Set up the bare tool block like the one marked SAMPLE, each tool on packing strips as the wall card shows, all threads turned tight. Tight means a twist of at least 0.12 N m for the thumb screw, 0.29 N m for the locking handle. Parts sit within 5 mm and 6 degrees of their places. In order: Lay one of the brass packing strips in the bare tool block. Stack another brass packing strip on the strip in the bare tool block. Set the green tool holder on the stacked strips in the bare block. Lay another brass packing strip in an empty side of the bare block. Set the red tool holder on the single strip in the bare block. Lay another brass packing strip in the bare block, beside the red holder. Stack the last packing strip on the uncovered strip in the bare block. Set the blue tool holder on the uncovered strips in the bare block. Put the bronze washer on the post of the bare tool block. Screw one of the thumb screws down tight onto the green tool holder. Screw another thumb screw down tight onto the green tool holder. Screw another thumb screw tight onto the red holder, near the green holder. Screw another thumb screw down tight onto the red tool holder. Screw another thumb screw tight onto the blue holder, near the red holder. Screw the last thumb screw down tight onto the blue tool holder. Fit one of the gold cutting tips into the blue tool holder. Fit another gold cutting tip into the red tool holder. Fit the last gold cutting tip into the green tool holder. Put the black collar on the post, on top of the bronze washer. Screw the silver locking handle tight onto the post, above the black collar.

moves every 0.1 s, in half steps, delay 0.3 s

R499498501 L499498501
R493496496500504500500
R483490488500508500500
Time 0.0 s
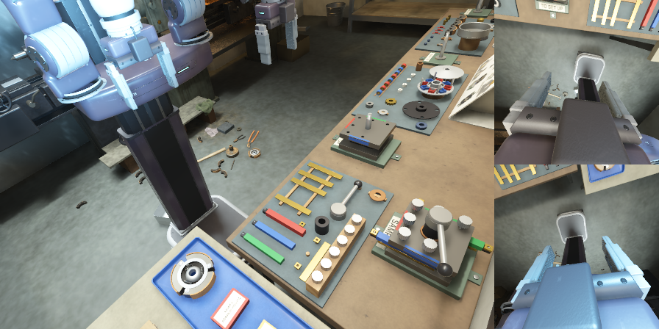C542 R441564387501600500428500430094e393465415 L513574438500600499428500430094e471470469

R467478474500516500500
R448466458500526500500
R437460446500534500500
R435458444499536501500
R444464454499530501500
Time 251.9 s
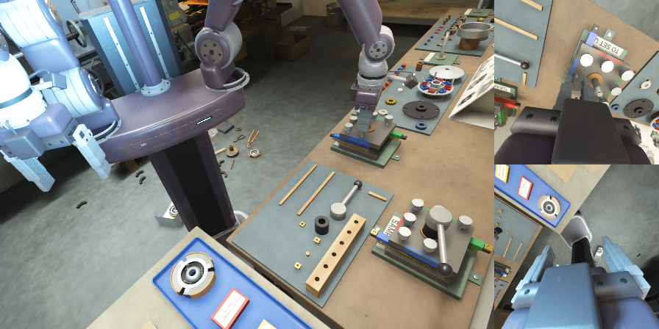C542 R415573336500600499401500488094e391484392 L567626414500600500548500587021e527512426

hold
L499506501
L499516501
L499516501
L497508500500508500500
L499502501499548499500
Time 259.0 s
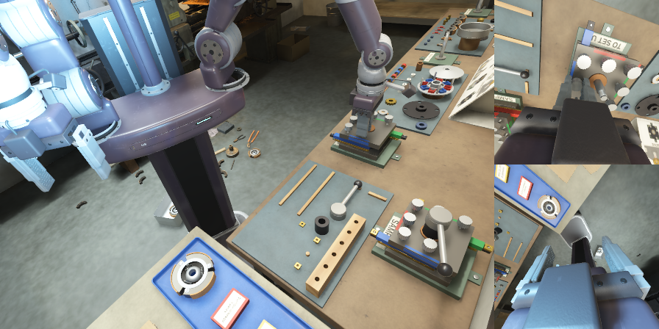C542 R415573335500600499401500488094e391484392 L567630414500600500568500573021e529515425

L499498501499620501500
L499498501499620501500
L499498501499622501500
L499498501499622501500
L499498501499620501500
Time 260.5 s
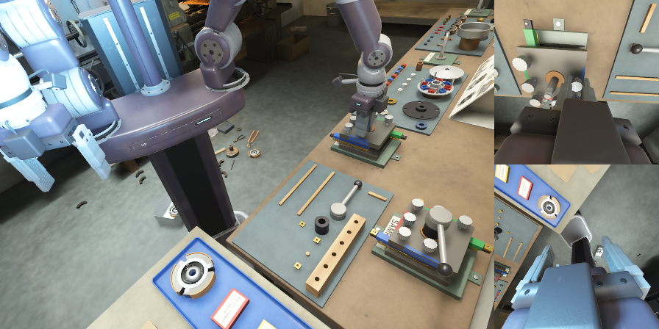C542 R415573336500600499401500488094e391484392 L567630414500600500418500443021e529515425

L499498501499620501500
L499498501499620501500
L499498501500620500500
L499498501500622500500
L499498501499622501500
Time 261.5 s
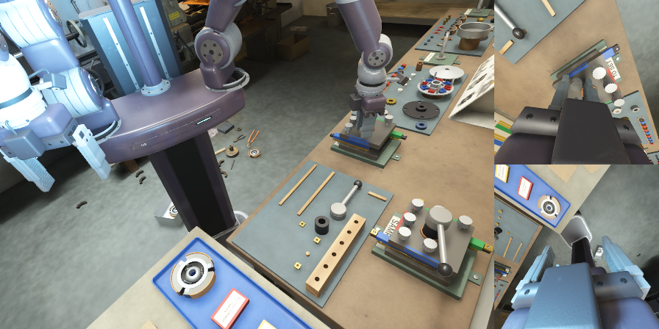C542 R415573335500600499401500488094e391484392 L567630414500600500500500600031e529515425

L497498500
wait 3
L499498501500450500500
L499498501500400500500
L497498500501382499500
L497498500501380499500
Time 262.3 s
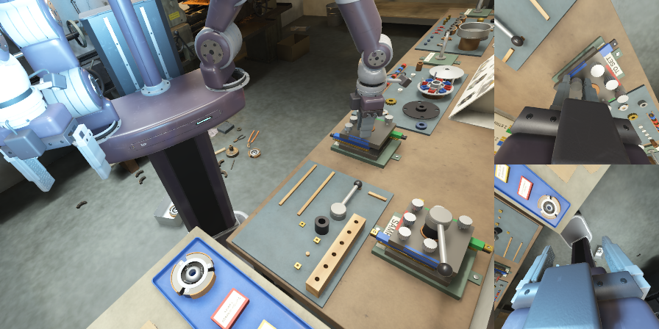C542 R415573336500600499401500488094e391484392 L567630414500600500505500600027e529515425

L497498500501380499500
L499498501501380499500
L499498501500378500500
L499498501500378500500
L497498500501380499500
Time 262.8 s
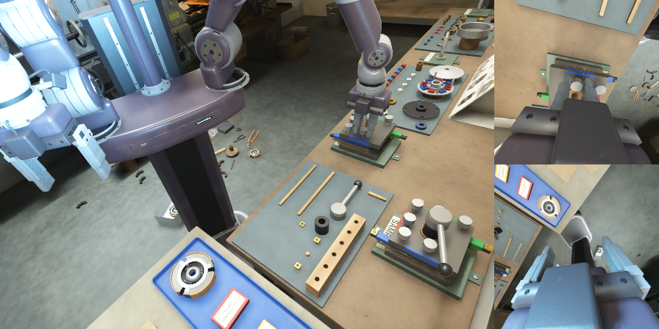C542 R415573336500600499401500488094e391484392 L567630414500600500417500556027e529515425

L497496500501380499500
L497496500500380500500
L499498501500380500500
L499500501500380500500
L497498500500380500500
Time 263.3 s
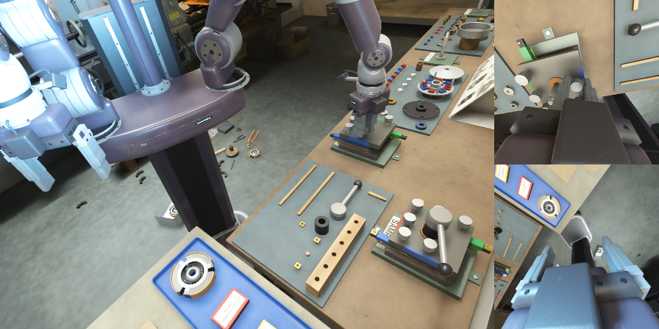C542 R415573336500600499401500488094e391484392 L567630414500600500414500449027e529515425

L497498500500380500500
L497498500501380499500
L499498501501380499500
L499498501500380500500
L499498501500378500500
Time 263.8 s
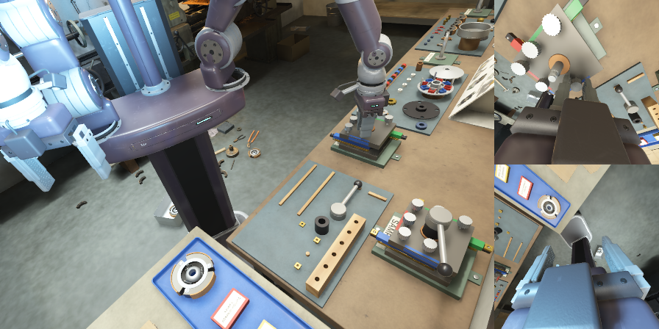C542 R415573336500600499401500488094e391484392 L567630414500600500519500402027e529515425

L497498500501378499500
L497496500501380499500
L497496500500380500500
L499498501500380500500
L499500501501380499500
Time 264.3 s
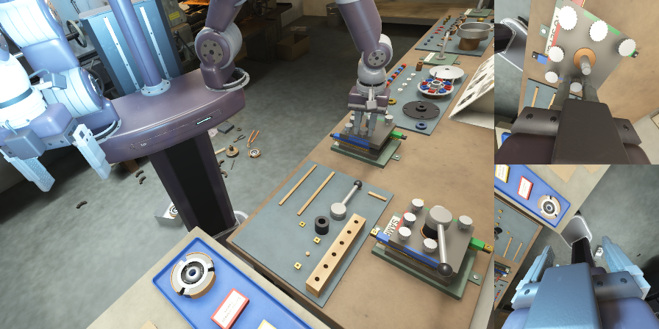C542 R415573336500600499401500488094e391484392 L567630414500600500593500464027e529515425

L499498501501380499500
L497498500501388499473
L497498500500430500500
L500498500500474500500
hold
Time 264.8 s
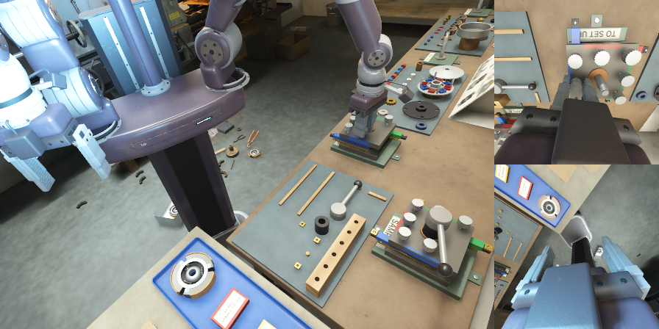C542 R415573336500600499401500488094e391484392 L567630415500600500573500568027e529515425

L500498500500508500500
L499498501499550499500
L499498501499596499500
L499498501500616500500
L499498501500620500500
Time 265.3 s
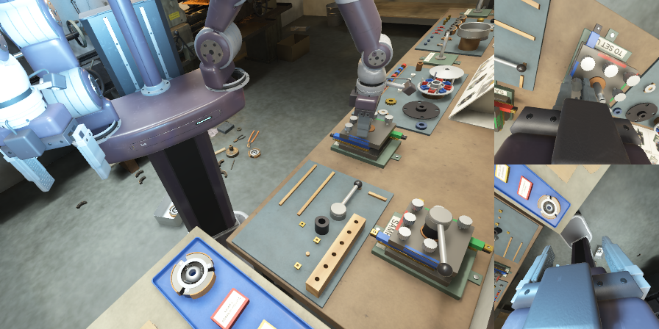C542 R415573336500600499401500488094e391484392 L567630414499600500550500587021e529515425

L499498501499620501500
L499498501499620501500
L499498501499622501500
L499498501499622501500
L499498501499620501500
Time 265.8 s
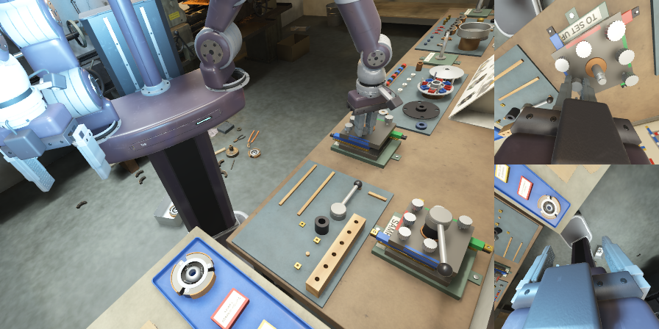C542 R415573336500600499401500488094e391484392 L567630414500600500600500504021e529515425

L499498501499620501500
L499498501499620501500
L499498501500620500500
L499498501500620500500
L499498501499622501500
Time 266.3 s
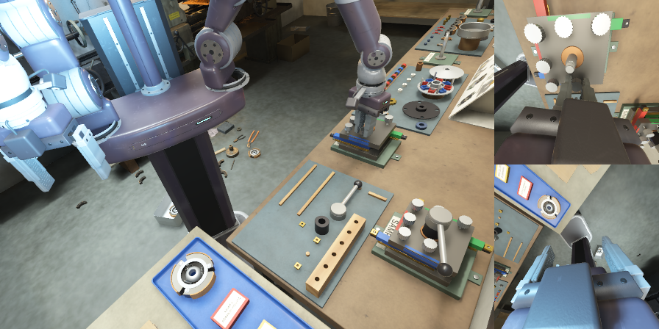C542 R415573335500600499401500488094e391484392 L567630414500600500547500412021e529515425

L499498501499622501500
L499498501499620501500
L499498501499620501500
L499498501499620501500
L499498501497620500500
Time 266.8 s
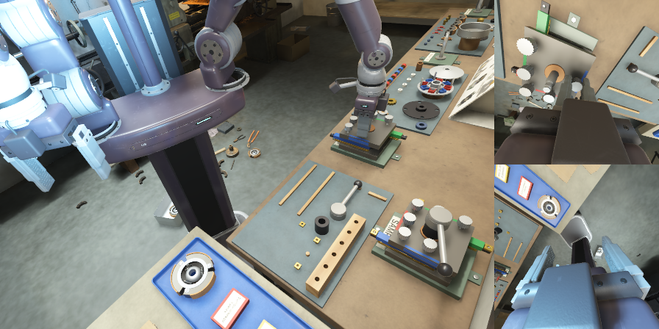C542 R415573335500600499401500488094e391484392 L567630414500600500441500420021e529515425

L499498501497620500500
L499498501500620500500
L499498501500622500500
L499498501500622500500
L499498501500620500500
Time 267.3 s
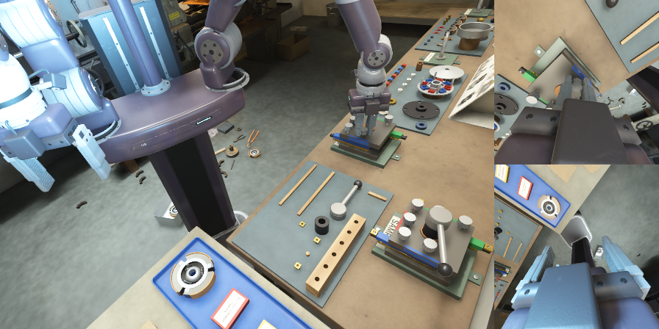C542 R415573335500600499401500488094e391484392 L567630414500600500402500518021e529515425

L499498501499620501500
L499498501499612501510
L499498501500570500506
L499498501499526499500
hold
